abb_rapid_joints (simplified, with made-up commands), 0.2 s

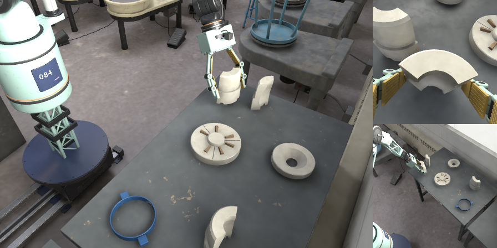R joints -32 52 104 -81 27 -49, 855 334 69, 49 -21 -84, -40 -92 0, 118. Torso joints 166. Camera 1249 -548 808, -40 59 -70, 83 56 0
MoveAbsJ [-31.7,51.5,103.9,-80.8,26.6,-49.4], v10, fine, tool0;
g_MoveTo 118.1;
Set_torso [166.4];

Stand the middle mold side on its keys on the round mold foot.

MoveAbsJ [-31.8,50.2,103.8,-78.0,26.9,-52.4], v100, fine, tool0;
g_MoveTo 108.5;
